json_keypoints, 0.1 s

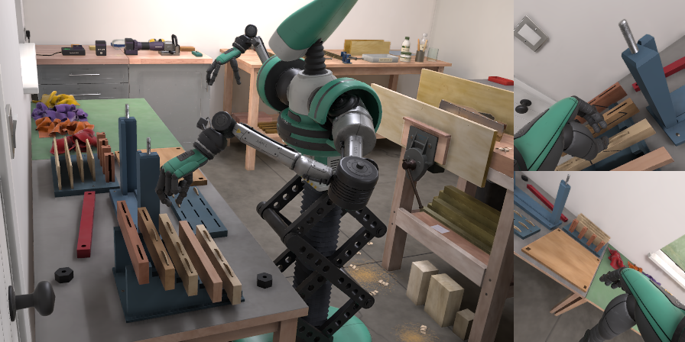R 137 -574 302, 0 0 -100, 100 0 0, 96, tips 15 -12 123, 21 106 124, 4 106 125, -13 107 122, -28 104 102. L 528 246 196, 9 0 -100, -99 -7 -9, 12, tips 15 -33 124, 23 -60 126, 6 -60 125, -10 -40 66, -21 -39 59. Base. Camera 794 1398 737, -36 -86 -36, -93 36 6
{"right": {"points": [137.4, -574.4, 422.1, 79.3, -574.4, 302.1, 195.3, -574.4, 302.0], "thumb": [14.9, -12.0, 123.1], "index": [21.1, 105.6, 124.2], "middle": [3.9, 106.3, 125.3], "ring": [-12.5, 106.7, 121.6], "little": [-28.1, 104.4, 102.2]}, "left": {"points": [517.7, 245.6, 315.8, 512.6, 244.8, 194.9, 544.1, 247.2, 197.7], "thumb": [15.1, -33.5, 124.2], "index": [23.4, -60.1, 125.5], "middle": [6.4, -60.3, 125.5], "ring": [-9.8, -40.1, 65.8], "little": [-21.5, -39.3, 59.2]}, "base": [0.0, 0.0, 0.000]}

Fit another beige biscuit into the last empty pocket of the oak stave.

{"right": {"points": [137.4, -574.5, 421.9, 79.3, -574.5, 301.9, 195.3, -574.5, 301.9]}, "left": {"points": [489.3, 198.2, 295.4, 481.5, 197.1, 174.6, 513.1, 199.3, 176.7], "thumb": [15.1, -33.1, 124.5], "index": [23.5, -60.5, 125.7], "middle": [6.4, -60.4, 125.5], "ring": [-9.9, -40.4, 65.6], "little": [-21.2, -39.3, 58.8]}, "base": [0.0, -0.1, 0.000]}
